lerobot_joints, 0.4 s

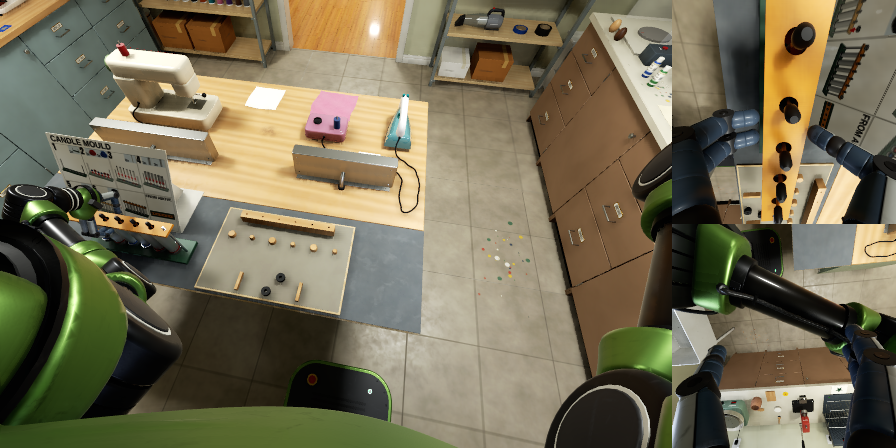R joints 29 79 128 20 115 -14, 234 -341 1587, 0 0 -100, 100 0 0, 126, tips 0 -75 146, 12 74 147, -12 74 147. L joints 65 36 59 42 -77 112, 430 761 1020, 9 0 -100, 100 -1 9, 47, tips 0 32 130, 12 -32 133, -12 -32 133. Torso joints 779. Base. Head 10 59. Camera 101 14 1769, 51 9 -86, 18 -98 0
{"right_j1.pos": 28.6, "right_j2.pos": 79.4, "right_j3.pos": 127.9, "right_j4.pos": 20.0, "right_j5.pos": 114.8, "right_j6.pos": -13.9, "right_grip.pos": 100, "right_thumb_x.pos": 0.0, "right_thumb_y.pos": -74.8, "right_thumb_z.pos": 145.6, "right_index_x.pos": 11.5, "right_index_y.pos": 73.6, "right_index_z.pos": 146.7, "right_middle_x.pos": -11.5, "right_middle_y.pos": 73.6, "right_middle_z.pos": 146.7, "left_j1.pos": 64.6, "left_j2.pos": 36.4, "left_j3.pos": 59.1, "left_j4.pos": 41.5, "left_j5.pos": -76.6, "left_j6.pos": 112.1, "left_grip.pos": 37, "left_thumb_x.pos": 0.0, "left_thumb_y.pos": 31.9, "left_thumb_z.pos": 130.4, "left_index_x.pos": 11.5, "left_index_y.pos": -32.2, "left_index_z.pos": 132.7, "left_middle_x.pos": -11.5, "left_middle_y.pos": -32.2, "left_middle_z.pos": 132.7, "t1.pos": 778.8, "forward.pos": 0.0, "left.pos": 0.0, "turn_left.pos": 0.0, "pan.pos": 10.4, "tilt.pos": 58.8}

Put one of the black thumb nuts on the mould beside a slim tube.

{"right_j1.pos": 28.7, "right_j2.pos": 79.5, "right_j3.pos": 127.9, "right_j4.pos": 20.0, "right_j5.pos": 114.8, "right_j6.pos": -14.0, "right_grip.pos": 100, "right_thumb_x.pos": 0.0, "right_thumb_y.pos": -74.8, "right_thumb_z.pos": 145.6, "right_index_x.pos": 11.5, "right_index_y.pos": 73.6, "right_index_z.pos": 146.8, "right_middle_x.pos": -11.5, "right_middle_y.pos": 73.6, "right_middle_z.pos": 146.8, "left_j1.pos": 64.5, "left_j2.pos": 36.3, "left_j3.pos": 65.9, "left_j4.pos": 40.8, "left_j5.pos": -81.9, "left_j6.pos": 116.1, "left_grip.pos": 36, "left_thumb_x.pos": 0.0, "left_thumb_y.pos": 31.9, "left_thumb_z.pos": 129.7, "left_index_x.pos": 11.5, "left_index_y.pos": -30.2, "left_index_z.pos": 130.4, "left_middle_x.pos": -11.5, "left_middle_y.pos": -30.3, "left_middle_z.pos": 130.4, "t1.pos": 778.8, "forward.pos": 0.1, "left.pos": -0.1, "turn_left.pos": 0.0, "pan.pos": 10.4, "tilt.pos": 58.8}
